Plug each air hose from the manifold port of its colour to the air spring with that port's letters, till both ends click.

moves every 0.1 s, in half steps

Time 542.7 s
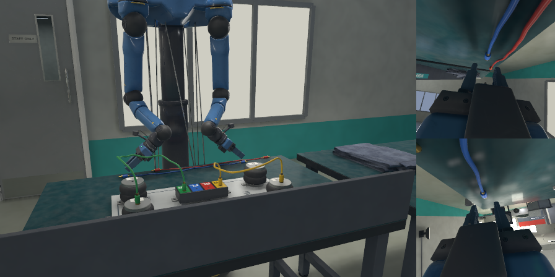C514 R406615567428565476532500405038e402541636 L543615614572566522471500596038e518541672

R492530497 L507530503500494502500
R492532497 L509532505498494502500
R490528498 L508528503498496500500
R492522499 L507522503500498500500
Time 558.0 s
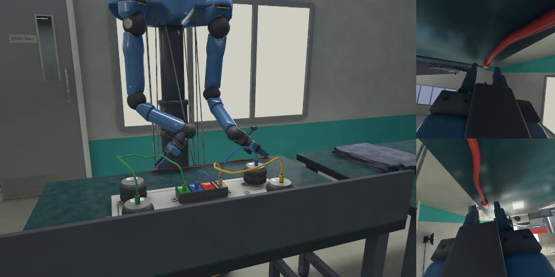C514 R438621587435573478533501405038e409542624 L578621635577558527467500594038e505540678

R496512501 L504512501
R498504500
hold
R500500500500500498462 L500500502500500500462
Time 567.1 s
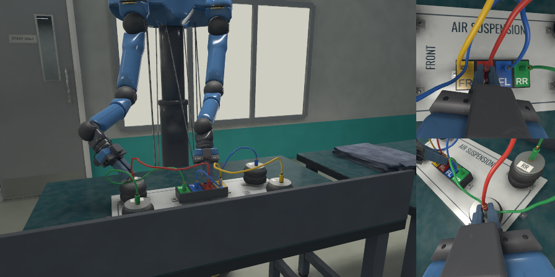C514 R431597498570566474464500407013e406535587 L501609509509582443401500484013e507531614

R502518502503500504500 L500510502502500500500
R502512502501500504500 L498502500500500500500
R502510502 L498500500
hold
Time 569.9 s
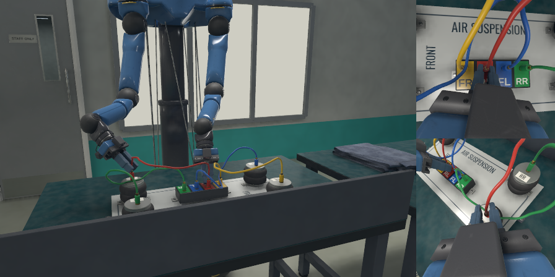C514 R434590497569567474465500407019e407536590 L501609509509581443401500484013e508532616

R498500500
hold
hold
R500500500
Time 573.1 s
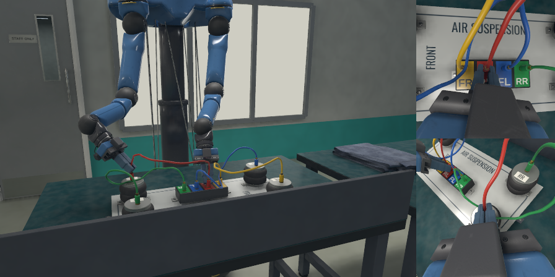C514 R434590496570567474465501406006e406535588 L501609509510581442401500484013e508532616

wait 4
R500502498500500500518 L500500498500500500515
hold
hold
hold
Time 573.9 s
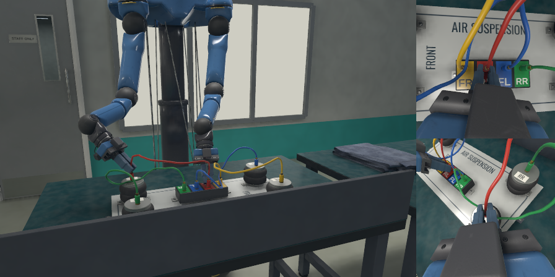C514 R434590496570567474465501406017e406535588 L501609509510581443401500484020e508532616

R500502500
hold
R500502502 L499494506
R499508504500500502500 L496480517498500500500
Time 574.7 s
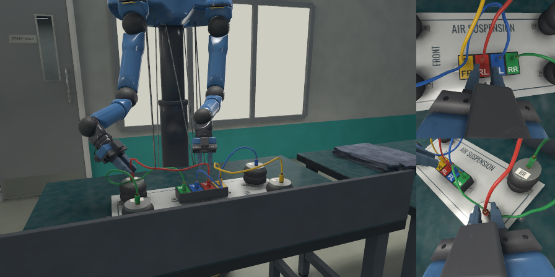C514 R433593496569567475465501406024e406535588 L497597516503580441400500494029e509537628

R498504500500502502500 L436450505498534500500
R498506500 L426460493500532500500
R498506502 L421468483500532500500
R496506503 L418476476498530500500
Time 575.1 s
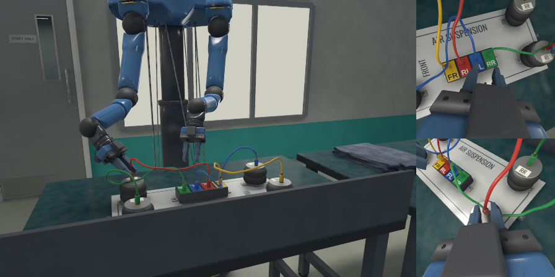C514 R433594497569568474464501407024e407536588 L481588515488580441402500519034e507537628

R496506503 L419482474498528500500
R498506502 L419486472498530500500
R498504502 L419490470498530502500
R498504502 L420494467498530502500
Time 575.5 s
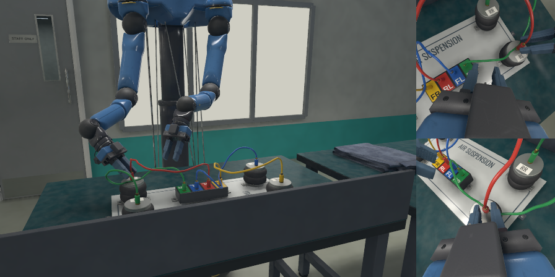C514 R432595497569568474464501407024e406536588 L463585509475579444409500541034e502532618

R498506502 L426500466498532500500
R496506503 L433506471498532500500
R496504501 L444510476498524500500
R498504502500500502500 L459514482500512500500
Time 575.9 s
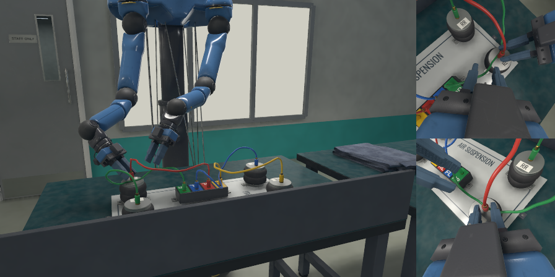C514 R431597497569568474464501407024e406536588 L448586502463578450420501560034e496523606

L476510489
L492504497500502500500
hold
hold
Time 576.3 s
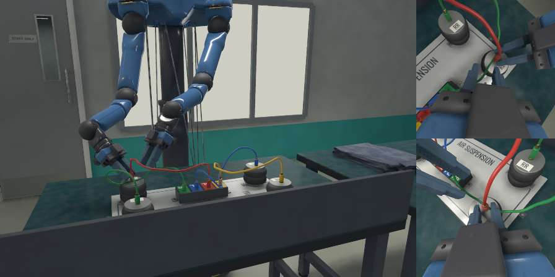C514 R431597498568569474464501407024e406536589 L444588501462579451422501562034e494520602

R500500500500500500476 L500498500
hold
hold
hold
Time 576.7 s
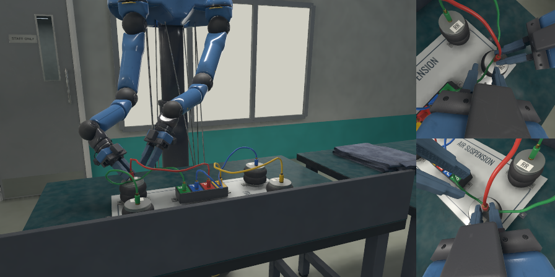C514 R431597498568569474464501407015e406536588 L444588501462578451421501562034e494520602

hold
hold
hold
hold
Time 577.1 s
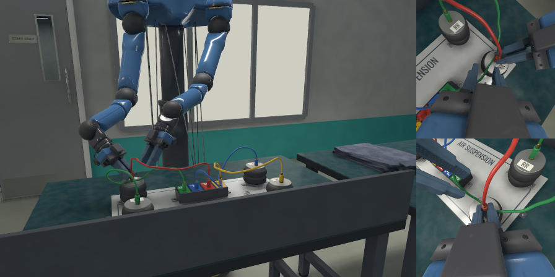C514 R431597498568569474464501407013e406536588 L444588501462578451421501562034e494520602

hold
R500500500498500500510 L500508502
R500500500498500500507 L500516502
L500520500
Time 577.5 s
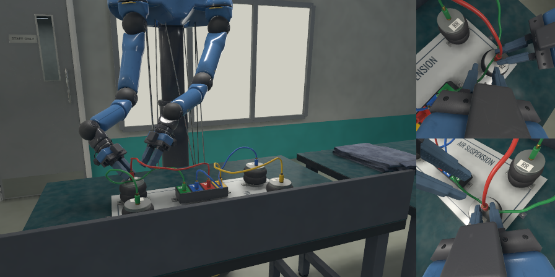C514 R431597498568568474464500407023e406536589 L444590501462578451421501562034e493520602

L500520500
R500496500 L500520502502498502500
R500494502500500498500 L500518502
R502492502 L500516502500500500500
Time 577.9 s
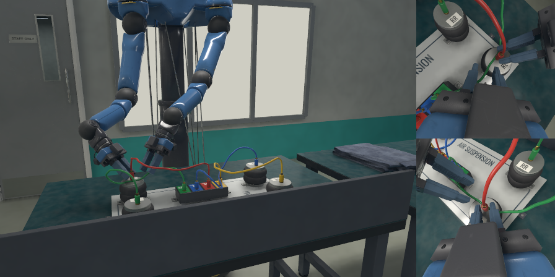C514 R431597498569568474464500407020e406536589 L444595501462579451421500561034e493517599

R502492502498500498500 L501516504
L500510502
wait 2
R500500500500500500480 L500498500500500500472
hold
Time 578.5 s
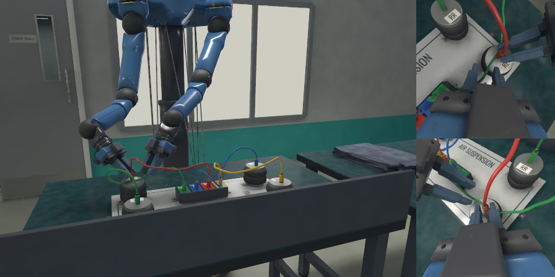C514 R432596498569567473464499407020e406536590 L444596501462579451421500561034e492516598

hold
hold
hold
hold
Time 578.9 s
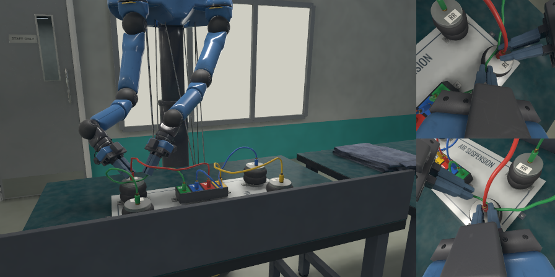C514 R432596498569567473464499407013e406536589 L444596501462579451421500561005e492516598

hold
hold
L502498498
L505496493
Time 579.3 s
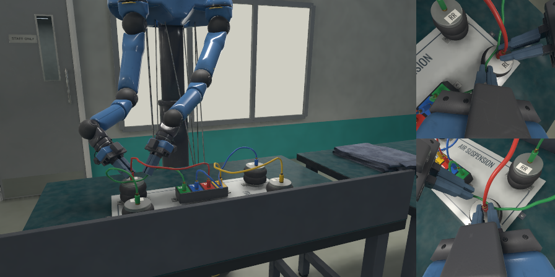C514 R432596498569567473464499407013e406536589 L444596501462579451421500561005e492516598

R500504502502500502500 L507492491
R501510504503500504500 L509492493
R501518506501500506500 L509494493
R499524506503500508500 L505496493
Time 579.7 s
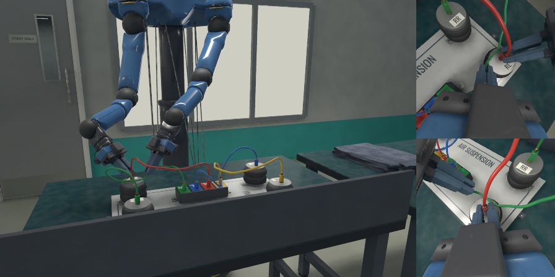C514 R432596498568568473464499407013e406536589 L446594500462578451421500561005e493515596

R499530508505500509500 L503498493
R499536508505500509500
R499538508505500509500
R499540508507500509500 L497504494
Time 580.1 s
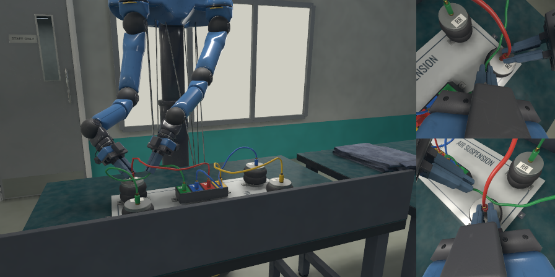C514 R432596498566569472464497407013e407536590 L447594500462578451421500561005e493514596

R499540508
hold
R499526506505500505500
R501516506503500504500
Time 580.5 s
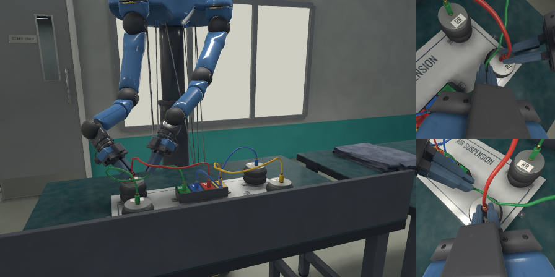C514 R432597498566570472464497407013e407536590 L447594499462578451421500561005e493514596

R501508504
R501502504500500502500
hold
hold
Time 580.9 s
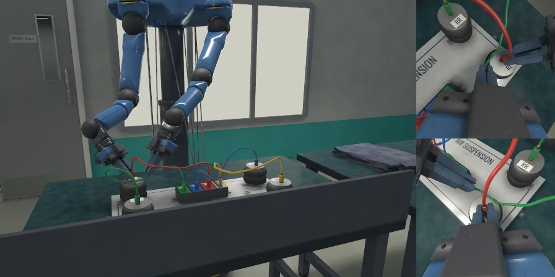C514 R432597498565570472463497407013e407537591 L446594499462579451421500561005e493514596

hold
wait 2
L500498502
hold
hold
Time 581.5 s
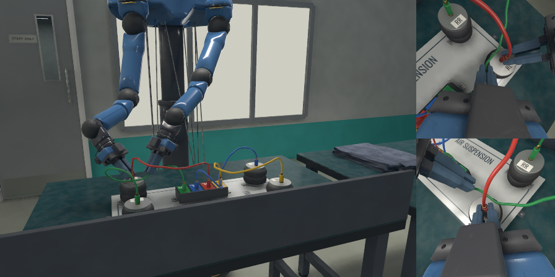C514 R432597498565570472463497407013e407537591 L447594499462579451421500561005e493515596

hold
R500498500500500500500
hold
hold
hold
R500498502500500500515 L502500502500500500523
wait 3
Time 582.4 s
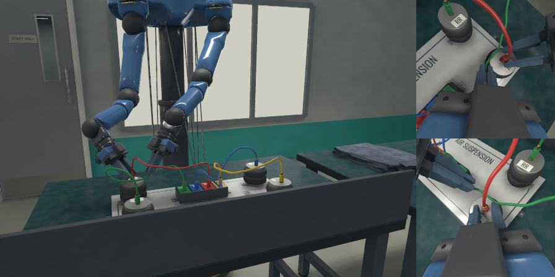C514 R432597498565571472463497407028e407537591 L447594499462579451421500561008e493515596

R500500500
hold
R494496503 L500494502
R483486509 L508480511
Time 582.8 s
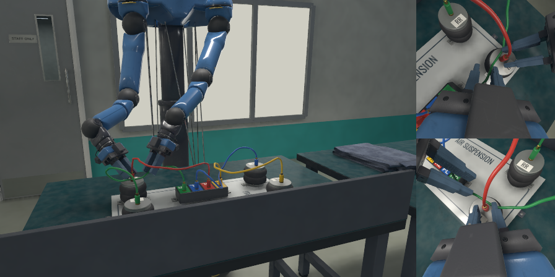C514 R431597498565570472463497407028e407537591 L447594499462579451421500561028e493516597

R472472514500500500532 L516464524500500500532
R462458520 L523450535
R455448523 L527442543
R449442526 L524438551
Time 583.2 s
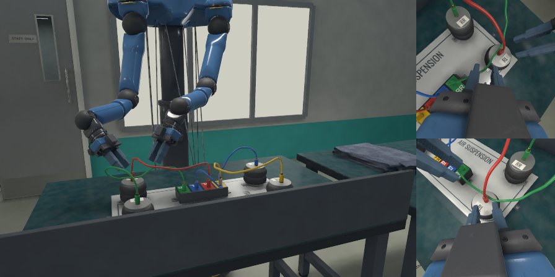C514 R423588502565571472463497407038e406538596 L452584506462579451421500561028e499527610

R448440530 L521436560
R448438532 L516440566
R451438536 L511446571
R453436539 L503448576
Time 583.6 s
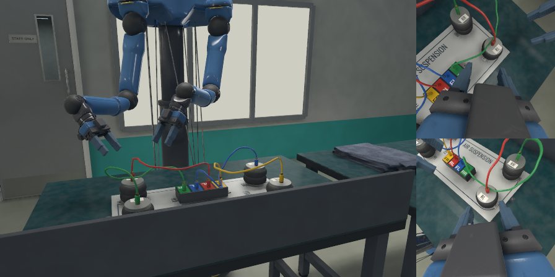C514 R412575510565571472463497407060e404539600 L456570521462579451421500561060e503535624

R456436543 L498452579
R458438545 L495458578
R462444542 L493464574
R472458532 L493474560
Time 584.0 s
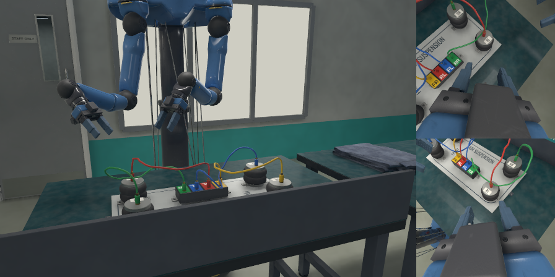C514 R403562518565571472463496407060e402540603 L456561536462578451421500561060e506540637

R483472521 L494484539
R491486509 L497492519
hold
R500500498
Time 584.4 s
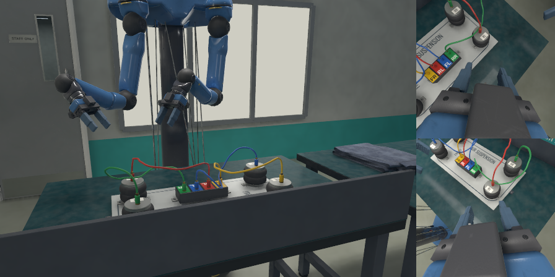C514 R400557522565570472463497407060e401540604 L455558543462579451421500561060e507541641

hold
hold
hold
hold
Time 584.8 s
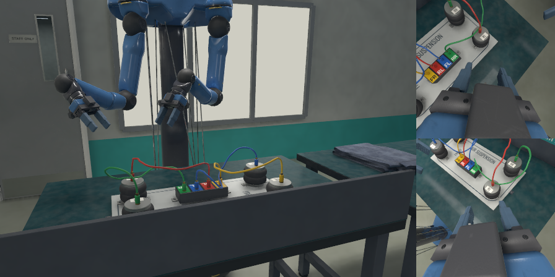C514 R400557522565570472463497407060e401540604 L455558543462579451421500561060e507540640

hold
hold
hold
hold
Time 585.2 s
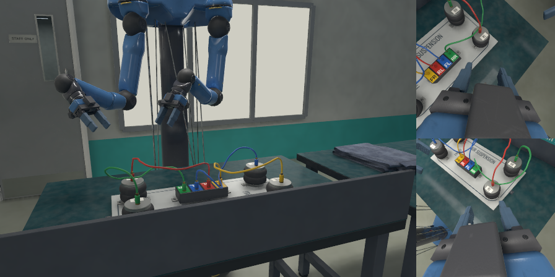C514 R400557522565571472463497407060e401540604 L455558543462579451421500561060e507540640

hold
hold
hold
hold
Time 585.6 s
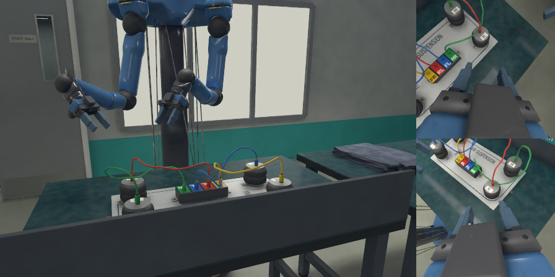C514 R400557522565570472463497407060e401540604 L455558543462579451421500561060e507540640

done
